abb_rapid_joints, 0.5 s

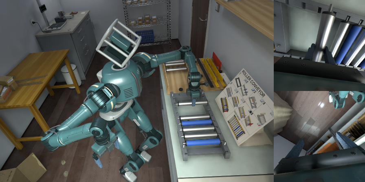R joints 137 100 -112 126 -81 114 -150, 279 -420 202, 0 0 -100, 0 100 0, 110. L joints 96 52 -97 110 -87 87 94, 433 218 115, 0 1 -100, 59 -81 -1, 31. Torso joints 342. Base. Camera 770 -695 972, -53 59 -61, 79 60 -12
T_ROB_R: MoveAbsJ [136.5,99.9,-111.8,126.2,-81.3,113.8,-150.4], vmax, fine, tool0;
T_ROB_R: g_MoveTo 110.0;
T_ROB_L: MoveAbsJ [96.2,51.8,-96.6,110.1,-87.2,87.5,93.9], vmax, fine, tool0;
T_ROB_L: g_MoveTo 31.0;
Set_torso [341.8];
Set_base [0.0,0.0,0.0];

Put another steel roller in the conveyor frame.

T_ROB_R: MoveAbsJ [136.5,100.0,-111.8,126.2,-81.3,113.8,-150.5], vmax, fine, tool0;
T_ROB_L: MoveAbsJ [93.8,47.4,-97.1,106.2,-89.2,85.2,94.5], vmax, fine, tool0;
T_ROB_L: g_MoveTo 0.0;
